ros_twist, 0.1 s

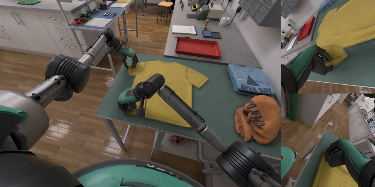R 332 150 914, -1 0 -100, 2 100 0, 0, tips 17 45 119, 21 59 123, 4 62 124, -12 61 122, -27 63 109. L 636 240 917, 0 0 -100, -39 92 0, 23, tips 16 -29 125, 21 -68 126, 4 -67 125, -12 -64 122, -28 -66 109. Base. Head 15 50. Camera 92 20 1384, 59 17 -79, 26 -97 -1

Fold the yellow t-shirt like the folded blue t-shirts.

right_twist: {linear: {x: 0.001, y: -0.015, z: -0.005}, angular: {x: 0.00, y: 0.00, z: 0.00}}
right_gripper: {position: 0.000}
right_thumb: {thumb_x: 0.009, thumb_y: 0.069, thumb_z: -0.026}
right_index: {index_x: -0.009, index_y: -0.044, index_z: -0.015}
right_middle: {middle_x: 0.000, middle_y: -0.033, middle_z: -0.008}
right_ring: {ring_x: 0.000, ring_y: -0.016, ring_z: 0.000}
right_little: {little_x: 0.005, little_y: -0.018, little_z: 0.000}
left_twist: {linear: {x: 0.004, y: -0.008, z: 0.001}, angular: {x: 0.00, y: 0.00, z: 0.00}}
left_gripper: {position: 0.015}
left_thumb: {thumb_x: -0.009, thumb_y: -0.027, thumb_z: 0.000}
left_index: {index_x: 0.001, index_y: -0.019, index_z: 0.003}
left_middle: {middle_x: 0.000, middle_y: 0.014, middle_z: 0.000}
left_ring: {ring_x: 0.000, ring_y: 0.016, ring_z: 0.000}
left_little: {little_x: -0.001, little_y: 0.027, little_z: 0.000}
cmd_vel: {linear: {x: 0.000, y: 0.000}, angular: {z: 0.00}}
head: {pan: 0.00, tilt: 0.00}
